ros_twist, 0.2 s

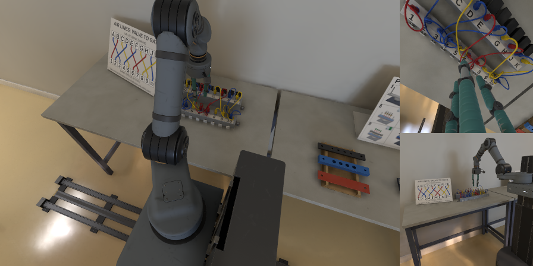R 181 -519 169, 2 -5 -100, -11 -99 5, 45. Base. Camera -37 100 797, 19 -54 -82, -95 -32 0

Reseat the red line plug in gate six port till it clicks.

twist: {linear: {x: 0.021, y: 0.156, z: 0.076}, angular: {x: -0.17, y: -0.09, z: -0.66}}
gripper: {position: 0.080}
cmd_vel: {linear: {x: 0.000, y: 0.000}, angular: {z: 0.00}}
